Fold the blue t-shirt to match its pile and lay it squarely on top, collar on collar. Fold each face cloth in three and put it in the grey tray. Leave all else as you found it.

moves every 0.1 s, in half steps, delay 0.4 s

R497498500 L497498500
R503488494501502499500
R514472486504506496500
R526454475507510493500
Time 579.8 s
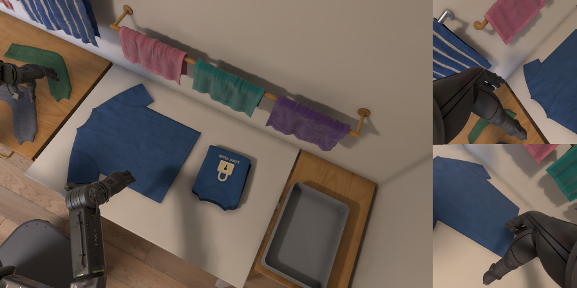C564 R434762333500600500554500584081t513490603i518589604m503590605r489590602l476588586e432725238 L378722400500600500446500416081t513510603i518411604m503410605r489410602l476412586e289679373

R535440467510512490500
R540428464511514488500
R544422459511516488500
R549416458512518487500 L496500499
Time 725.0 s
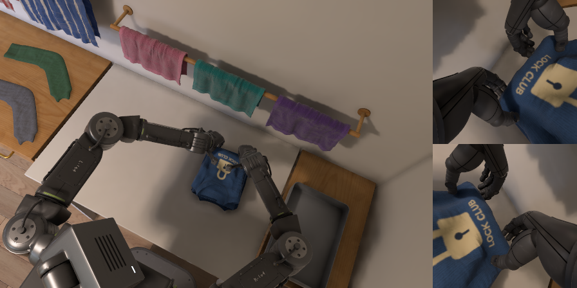C564 R542782369500600495501505600039t513513605i518566606m503565605r490566602l477568592e561721276 L516782379497600496433495426042t513488605i518433605m503433605r489433603l477431592e433706355

R504488504t500497500 L496490507t500502500i500498500
R504486501 L493486504l500498500
R504482498 L490482502
R506476494 L489476500e492480503
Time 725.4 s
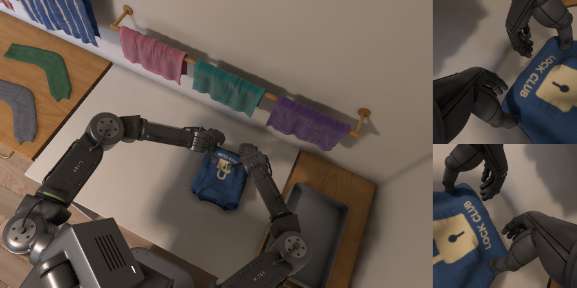C564 R542782370501600497501503600048t513509605i518570606m503570606r490570602l477573592e561721277 L516782381497600498433496426050t513492605i518430606m503430605r489429603l477428592e433706355

R505470491 L487472499
R508466489 L486466497
R507464487 L483464498
R508462486 L482462499
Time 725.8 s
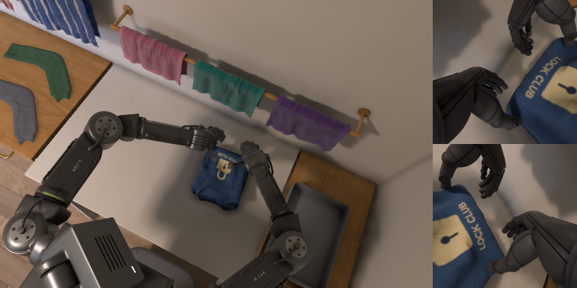C564 R544780371502600499501501600055t512506605i518573606m503573605r490573602l477575592e561720277 L516780383498600500433498426054t513494605i518427606m503428605r489427603l477426592e432705355

R508462486 L480462498
R508462483 L479462493
R508462477 L477462489
R506462470 L474462484
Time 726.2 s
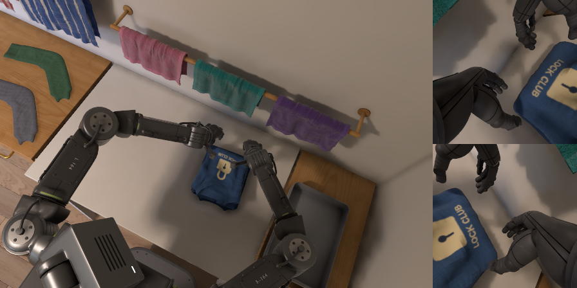C564 R545774370501600499501501600055t512506605i518573606m503573605r490573602l477575592e563717275 L514774383498600500433498426054t513494605i518427606m503428605r489427603l477426592e429701356

R505460463 L470462479e472466503
R505460457 L465460472
R503458450e520476459 L463458467
R502458443 L458458460
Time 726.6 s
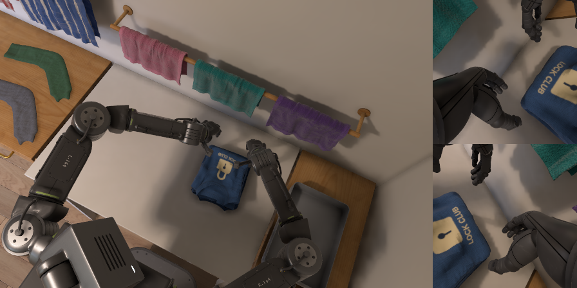C564 R547768367502600499501501600055t512506605i518573606m503573605r490573602l477575592e565714272 L511768382498600500433498426054t513494605i518427606m503428605r489427603l477426592e425696357

R500458436 L457458456
R500456431 L452458451
R501454426 L451456447
R501454424 L449454443
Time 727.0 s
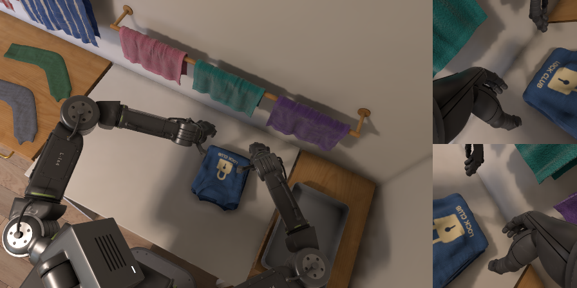C564 R549761360502600499501501600055t512506605i518573606m503573605r490573602l477575592e569712265 L506761378498600500433498426054t513494605i518427606m503428605r489427603l477426592e419690358

R500458425 L449456443e459466494
R499468446 L464470460e472474495
R498482470 L478484479
hold
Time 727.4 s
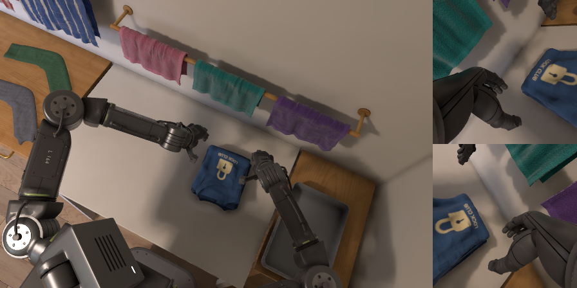C564 R549754349502600499501501600055t513506605i518573606m503573605r490573602l477575592e572708254 L498754370498600500433499426054t513494605i518427606m503428605r489427603l477426592e411685358

hold
hold
R490490502511498500500 L494492503507502490500m500499500r500499500
R483482506521496501500t500499500l500501500 L490482507514506483500t500501500i500499500l500498499
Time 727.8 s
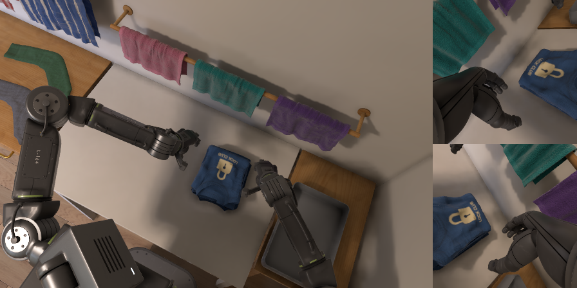C564 R549748339502600499501501600055t513506605i518573606m503573605r490573602l477575592e574705245 L492748362498600500433499426054t513494605i518427606m503428605r489427603l477426592e405680357

R478476509528494502500 L486478512518510476500
R476474510531494502500i500501500m500501500r500501500 L485476513519510474500m500499500
R479474510533496504500 L485478516519510474500
R480478512533496504500r500501500 L486478514519510474500t500501500i500499500r500499500
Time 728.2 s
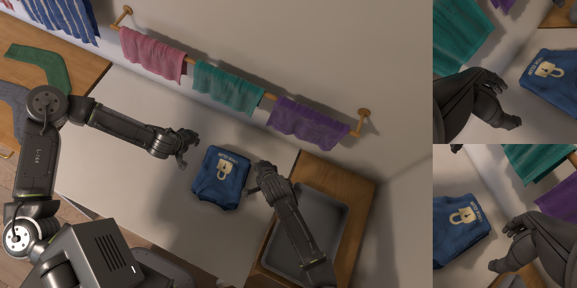C564 R549748339502600499501501600055t513506605i518573606m503573605r490573602l477575592e574705244 L491748363498600500433498426054t513494605i518427606m503428605r489427603l477426592e404680357

R480478512533494504500 L486480514521512473500
R480478512533494504500t500499500i500501500m500501500r500501500l500501499 L486480514521510473500m500499500l500496499
R480478512534494502500 L486480514519510474500e453530497
R482480513533496504500l500502499 L488480516521510476500t500501500i500499500r501499500e453532497
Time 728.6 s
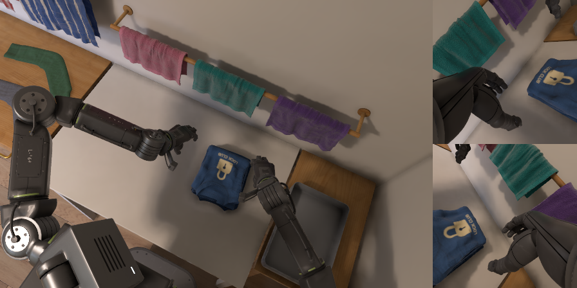C564 R546744341500598518498482598056t512505605i518574606m503574605r490574602l477575592e574706240 L490744366514598511430518431056t513495605i518427606m503426605r489426603l477427592e396682358

R485482513533496504500 L489484514521510476500e457532495
R485482513531494502500t500499500i500501500m500501500r500501500 L489484514521510473500m500499500
R485486513531494502500 L489486514519510474500
R483486514531494502500 L489486514519512474500t500501500i500499500r500499500l500499500
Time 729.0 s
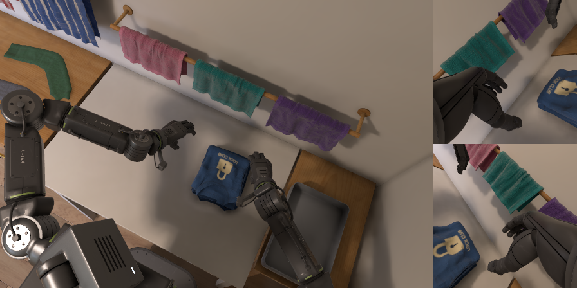C564 R542740344497593537495463593057t512504605i518575606m503575605r489575602l477574592e574708237 L488740369530593522430537438057t513496605i518426606m503426605r489426603l477424592e387688358

R483488514533494504500 L490488516521512473500
R485490513534494502500t500499500r500501500l499504499 L490490516521510473500m500499500
R486492514534496502500 L492490514521510473500
R488494513533496504500t500499500i500501500m500501500 L492492514519510474500t500501500r500499500
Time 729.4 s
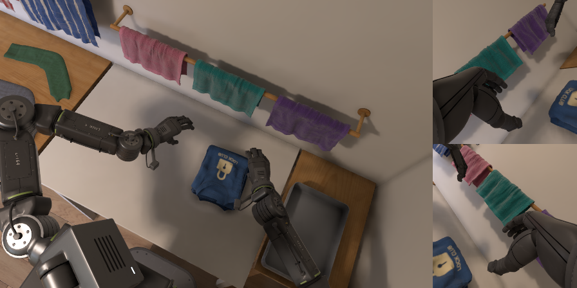C564 R540737347494584554493446584059t512504605i518575606m503575605r489576602l477574592e574711235 L487737372545584530434554448059t513496605i518425606m503425605r490425603l477423591e379694357

R488496513533494504500 L493494516519510474500
R489500514533494501500 L493496516521510476500
R489502514530496492500 L496496513526508481500e491540492
R490502516527498484500 L496498513532504489500
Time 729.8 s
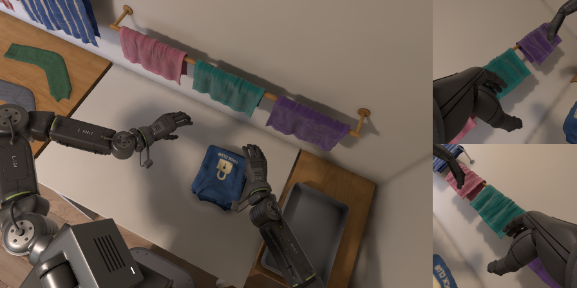C564 R537735351491572569491431572060t512503605i518575606m503576605r489576602l477577591e572719235 L486735375559572536440570460060t513497605i518424606m503424605r490424603l477423591e373703355

R489500514525500477500 L497498511535502495500
R490502516523500473500 L497498511535500498500
R489502517525500471500 L497496511535500498500
R489502517525500471500 L499496513537500496500
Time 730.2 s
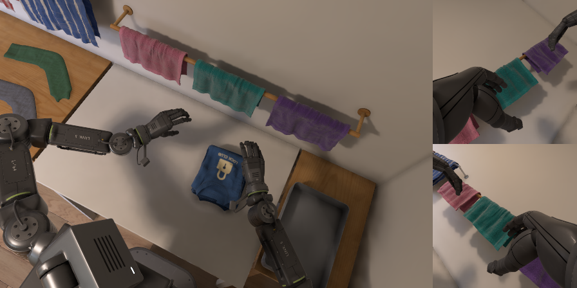C564 R535734354488558581489419557061t512503605i518576606m503576605r489577602l476578591e568732235 L486734378571558541449582473061t512498605i518424606m503424605r490423603l477423591e369712352

R490502519525502474500 L499498513537500496500
R490502519525500474500 L499498513537500496500
R490502519523500473500 L499500513535500498500
R493502519523500473500 L499500513535500498500e513506504
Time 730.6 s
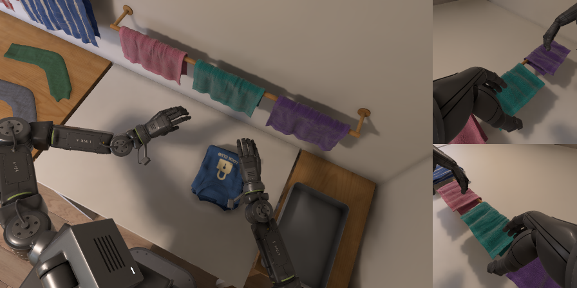C564 R534734357496547588476414545061t512503605i518576606m503576605r489577602l476578591e563742237 L486733381572547551451586491061t512498605i518424606m503424605r490423603l477423591e369715352

R493502519523500473500 L500498514535500498500
R495502520523500473500e429560534 L500498514535500498500
R495502520523500473500e427554538 L500498514535500498500
R496504521522502474500e427546541 L500500514535500498500
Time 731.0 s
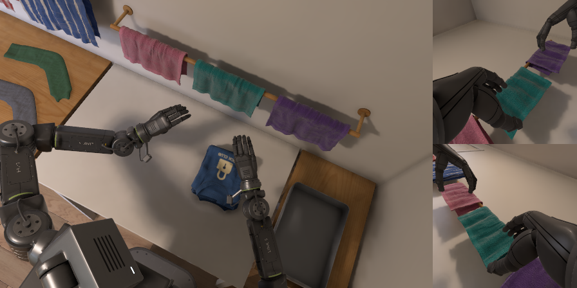C564 R533734361502533594462413532061t512503605i518576606m503576605r489577602l476578591e555753241 L486733384573533560452587510061t512498605i518424606m503424605r490423603l477423591e370719352

R496502521525500474500e436536544 L500500514535500498500
R496502521525500474500e443528545 L500502514535500498500
R496502521523500473500e450520546 L502500513535500498500
R498502523523500473500e457510548 L503498514538500498500
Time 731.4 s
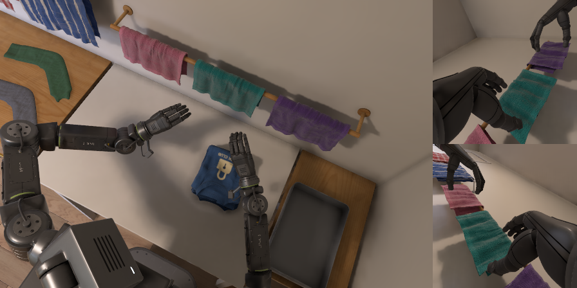C564 R532734365506519598448417520061t512503605i518576606m503576605r489577602l476578591e544763246 L486732387573519565453584529061t512498605i518424606m503424605r490423603l477423591e372719352

R499502524523500473500 L503500514537500499500
R500500523525500474500 L503502514535500498500
R500502523522500474500 L503502514535500498500
R502502524522500474500e494488544 L503500514535500498500
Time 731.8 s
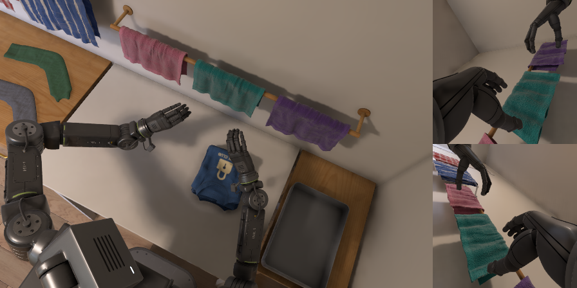C564 R532734368508505600437423509061t512503605i518576606m503576605r489577602l476578591e533769253 L486732389573505568454577544061t512498605i518424606m503424605r490423603l477423591e375720353

R502502524523500473500e507482542 L503500514535500498500
R503500523522500474500e512478539 L503502514534500499500
R503500514517500483500e510482527 L503502508524500498500
hold
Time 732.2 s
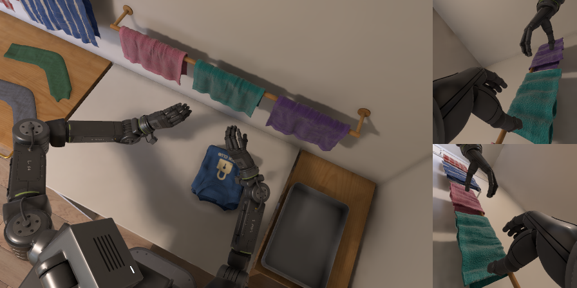C564 R531734373507488599424436498061t512503605i518576606m503576605r489577602l476578591e528769261 L486732393573488567455565561061t512498605i518424606m503424605r490423603l477423591e379721355

hold
L500496497
hold
hold
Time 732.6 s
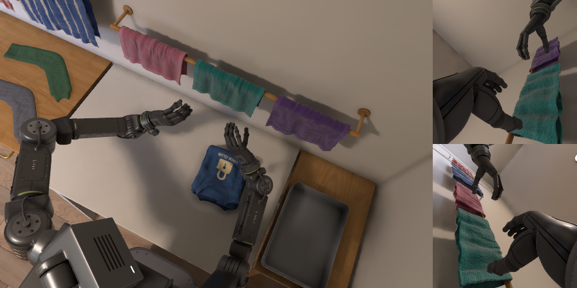C564 R532735377505475597415447491061t512503605i518576606m503576605r489577602l476578591e529766267 L487732395573475563456553572061t512498605i518424606m503424605r490423603l477423591e383721356

hold
R501498499
R503498497
hold
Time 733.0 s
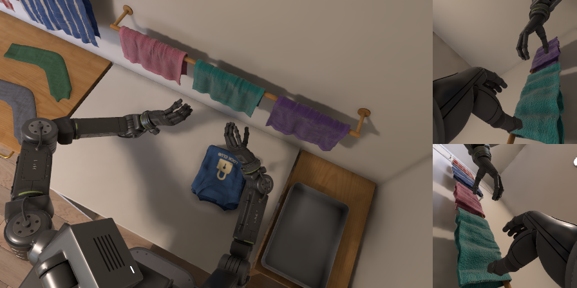C564 R532735378504473596414449490061t512503605i518576606m503576605r489577602l476578591e529766268 L487732395573473562456551574061t512498605i518424606m503424605r490423603l477423591e384721356

hold
hold
hold
R501502499 L500502500
R503504500 L502504504
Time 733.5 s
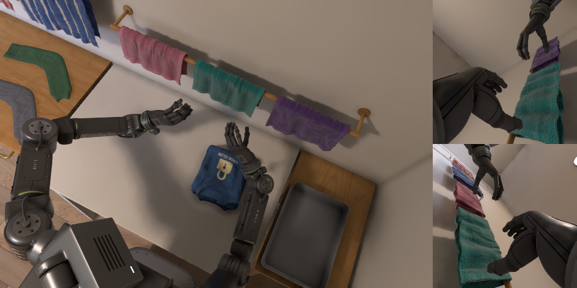C564 R532735378504473596414449490061t512503605i518576606m503576605r489577602l476578591e529766268 L487732395573473562456551574061t513498605i518424606m503424605r490423603l477423591e384721356

R506506500 L502508507
R507506501 L502508510
R507506501 L500508508
R504506501 L500506508
R503506500 L500506508
R504506501 L502506510
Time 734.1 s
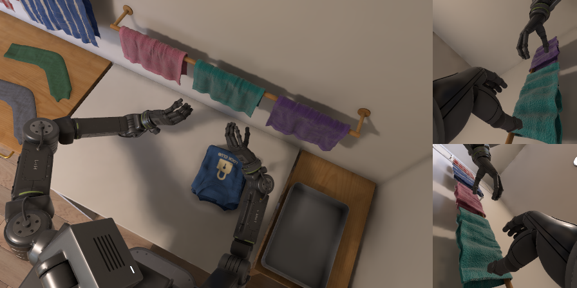C564 R533735378504473596414449490061t512503605i518576606m503576605r489577602l476578591e529765268 L487732396573473562456551574061t512498605i518424606m503424605r490423603l477423591e385722356

R506506503 L503508508
R506506503 L502508510
R506506503 L503506508
R506506500 L502506510
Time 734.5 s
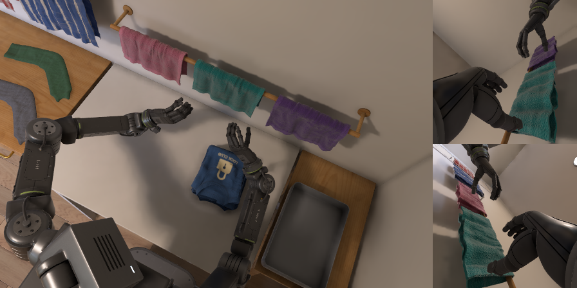C564 R534737378504473596414449489061t512503605i518576606m503576605r489577602l476578591e529765269 L487734398573473562456551574061t512498605i518424606m503424605r490423603l477423591e386722356

R506506500 L502506507
R506506503 L500506508
R507504504 L502506510
R506504506 L502506510
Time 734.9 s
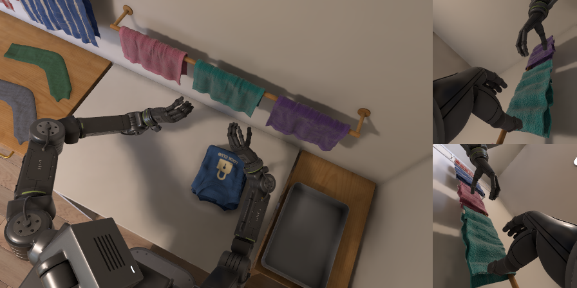C564 R535738379504473596414449490061t512503605i518576606m503576605r489577602l476578591e529764270 L488736400573473562456551574061t512498605i518424606m503424605r490423603l477423591e388723356

R506504503 L504504510
R504504504 L503504508
R506504503 L503504508
R506504506 L502504510
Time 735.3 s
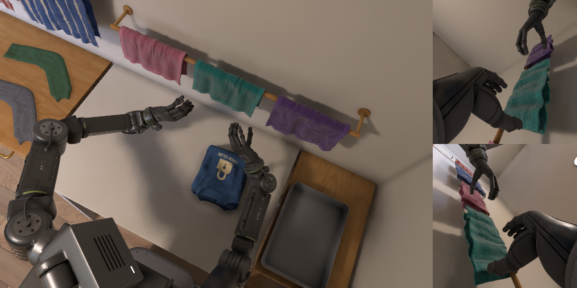C564 R536739380504473596415449490061t512503605i518576606m503576605r489577602l476578591e529764271 L488737402573473562456551574061t512498605i518424606m503424605r490423603l477423591e390724357

R506502506 L504504510
R504502507 L504502510
R504500507 L504502510501500501500
R504500507 L504500510
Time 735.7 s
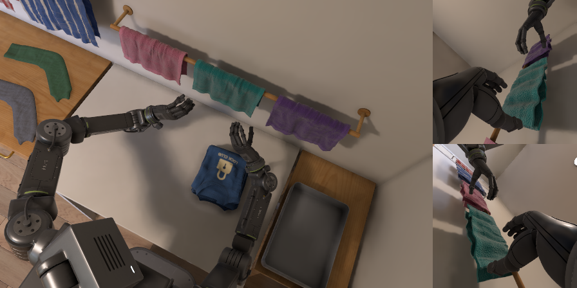C564 R537740381504473596414449489061t512503605i518576606m503576605r489577602l476578591e530763272 L489738404573473562456551574061t513498605i518424606m503424605r490423603l477423591e392725357

R506500506 L504500510
R506500508 L506500511
R506500508 L506498511
R504498510 L507498510
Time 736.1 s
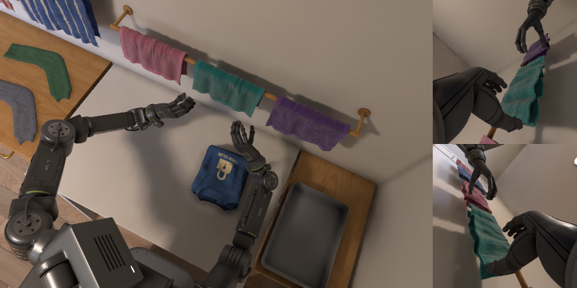C564 R538741383504473596414449489061t512503605i518576606m503576605r489577602l476578591e530762274 L490739407573473562456551574061t512498605i518424606m503424605r490423603l477423591e395725357

R504498510 L504498510
R506496511 L504498510
R506498511 L504498510
R506498511 L506496508
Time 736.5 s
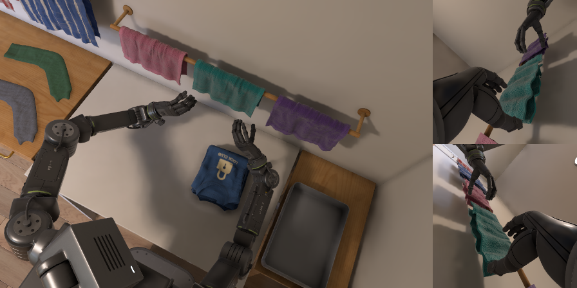C564 R539741385504473596415449489061t512503605i518576606m503576605r489577602l476578591e530760276 L491739409574473562456550574061t513498605i518424606m503424605r490423603l477423591e398726357

R506498508 L506496508
R506498508 L506496508
R504496510 L506498508
R504496510 L504498507
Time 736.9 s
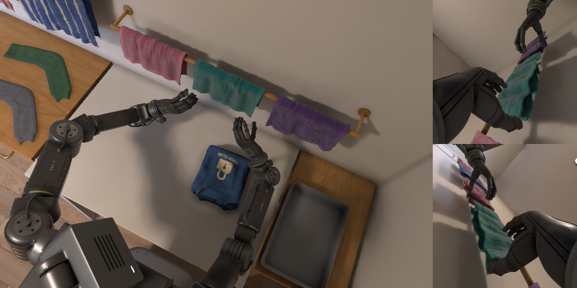C564 R540741387504473596414449489061t512503605i518576606m503576605r489577602l476578591e530758279 L492739411574473562456550574061t513498605i518424606m503424605r490423603l477423591e400726357

R504498510 L504498507
R506498511 L504496507
R504498510 L506496506
R504496510 L506496506
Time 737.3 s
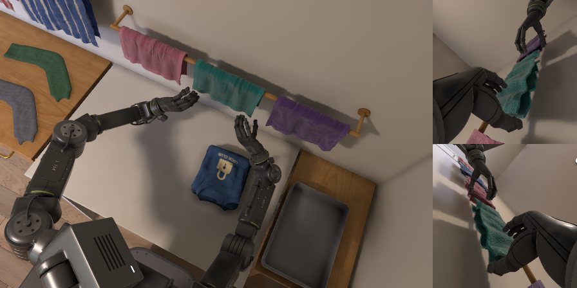C564 R541741389504473596414449489061t512503605i518576606m503576605r489577602l476578591e531756282 L493739413574473562456550574061t513498605i518424606m503424605r490423603l477423591e403726357

R502496510499502499500 L506496506
R499494507 L507494501
R494492503 L507492496
R492490500500500500500 L507490493
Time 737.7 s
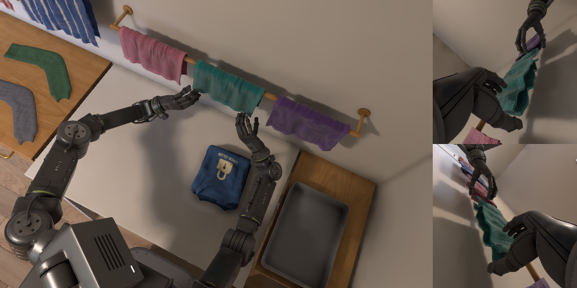C564 R542741392504473596415449489061t512503605i518576606m503576605r489577602l476578591e531753285 L494739415574473562456550574061t512498605i518424606m503424605r490423603l477423591e406726357

R489488500 L507490493
R487488502 L507488493
R489488503 L508488491
R490488502 L508488491
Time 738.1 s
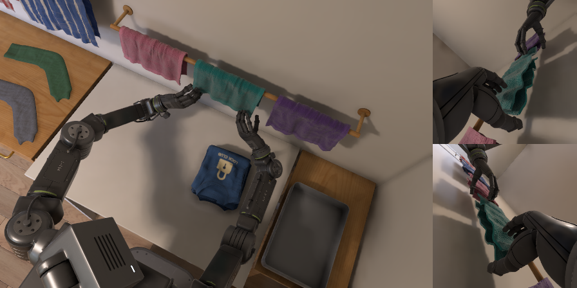C564 R542741393505474596414450490061t512503605i518576606m503576605r489577602l476578591e531751286 L495738416574473562456550574061t513498605i518424606m503424605r490423603l477423591e408726357

R489488500 L508490491
R489490500 L510490493
R487490502 L511490491
R489488503 L511488491
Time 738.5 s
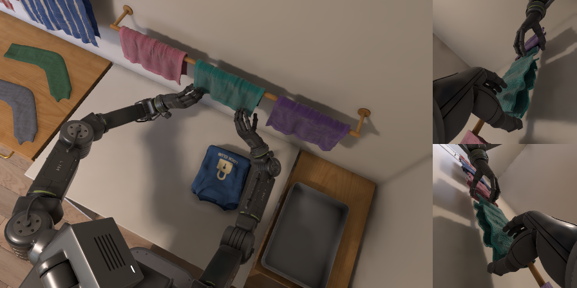C564 R541739394505474596414450490061t512503605i518576606m503576605r489577602l476578591e531752286 L497737415573473562456550574061t512498605i518424606m503424605r490423603l477423591e407726357

R490488502 L508488491
R490488502 L508488491
R489488500 L508488491
R489488500 L508488491
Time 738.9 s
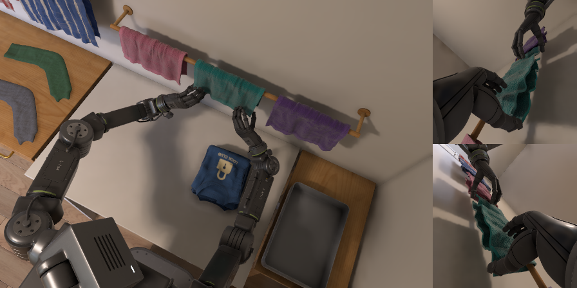C564 R539737395505474596414450490061t512503605i518576606m503576605r489577602l476578591e530752286 L498735414573473562456550574061t512498605i518424606m503424605r490423603l477423591e408725357

R489490500 L508490491
R489490503 L508490491
R489490503 L510490493
R489488503 L510488493
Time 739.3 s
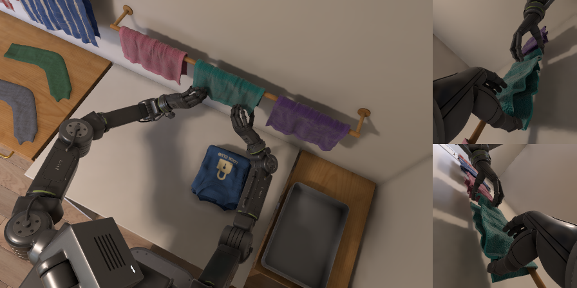C564 R537736396505474596414450490061t512503605i518576606m503576605r489577602l476578591e529752287 L500734413573473562456550574061t513498605i518424606m503424605r490423603l477423591e408724357

R490488502 L510488493
R492490500 L507490493
hold
hold
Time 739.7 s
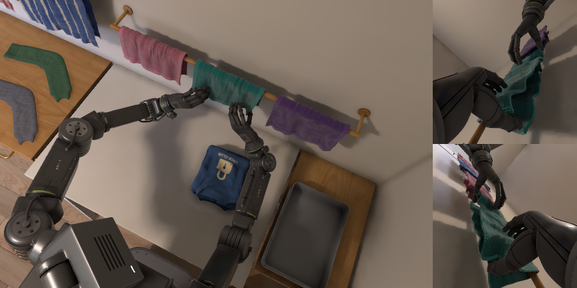C564 R535734397505473596414450490061t512503605i518576606m503576605r489577602l476578591e529752287 L502732413573473562456550574061t512498605i518424606m503424605r490423603l477423591e408723358

L498498496
hold
hold
hold
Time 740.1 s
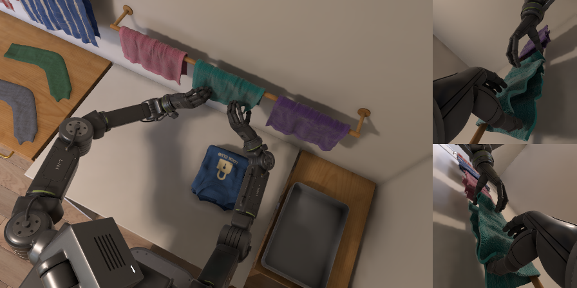C564 R534733397505473596414450490061t512503605i518576606m503576605r489577602l476578591e528752287 L503731412574473562456550574061t513498605i518424606m503424605r490423603l477423591e408723358

hold
hold
R497496494
L500498494
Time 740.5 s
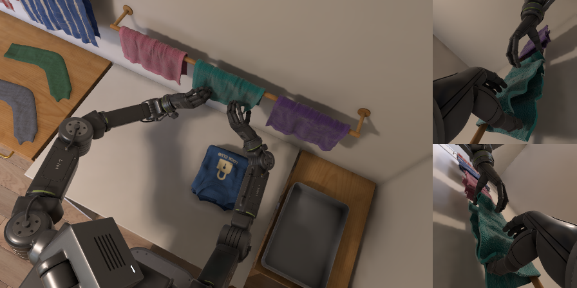C564 R534733397505473596414450490061t512503605i518576606m503576605r489577602l476578591e528752287 L503731412573473562456550574061t512498605i518424606m503424605r490423603l477423591e408723358

hold
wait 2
R500500497t500502500i500498500m500498500r500498500l501498501 L499498499t500498500i500502500m500502500r500502500l500501500
Rt500504500i500499500m500499500r500495500l501496501 Lt500495500r500506500l500504501
R503500497t501515499i500493500m500496499r500495500l500496501 L497500500t500499500i500501500r500501500l499502500
